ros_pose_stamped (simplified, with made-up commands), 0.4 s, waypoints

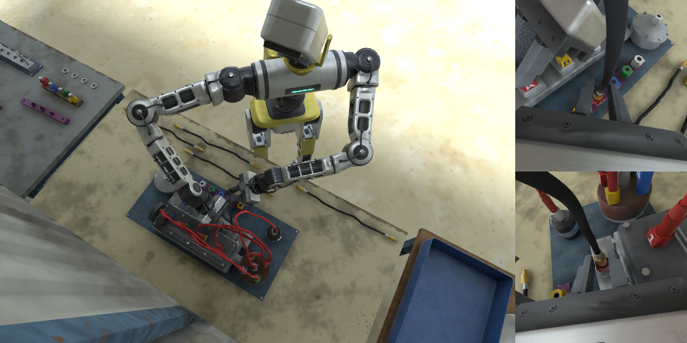R 452 -306 91, 54 53 -65, 70 -71 0, 22. L 335 -293 94, -4 -76 -65, -100 5 0, 22. Base. Camera 695 -262 1176, -38 8 -92, 18 98 1
right_pose: {position: {x: 0.4517, y: -0.3064, z: 0.0912}, orientation: {x: -0.842, y: -0.343, z: -0.384, w: 0.159}}
right_gripper: {position: 0.0222}
left_pose: {position: {x: 0.3352, y: -0.2930, z: 0.0943}, orientation: {x: 0.625, y: -0.660, z: 0.289, w: 0.302}}
left_gripper: {position: 0.0218}
base: {forward: 0.0000, left: 0.0000, turn_left: 0.000}

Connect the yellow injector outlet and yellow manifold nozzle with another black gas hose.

right_pose: {position: {x: 0.4106, y: -0.3459, z: 0.1586}, orientation: {x: -0.862, y: -0.356, z: -0.332, w: 0.140}}
left_pose: {position: {x: 0.3454, y: -0.2357, z: 0.1309}, orientation: {x: 0.620, y: -0.701, z: 0.235, w: 0.263}}
